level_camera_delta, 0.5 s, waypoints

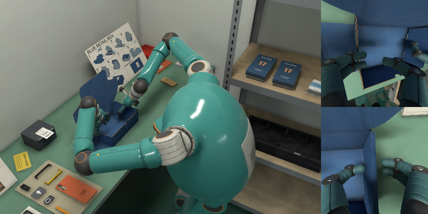R -210 1161 1404, -46 85 27, 50 -1 87, 33, tips 0 -28 130, 12 22 130, -12 23 131. L -291 1128 1224, 11 93 36, 51 -36 78, 32, tips 0 25 130, 12 -24 130, -12 -24 130. Base. Camera 1201, 0 63 78, 100 1 0

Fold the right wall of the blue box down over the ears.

R488512504507501507493t500502499i500495501m500495500 L499504501500500499502t500501500i500497501m500499501
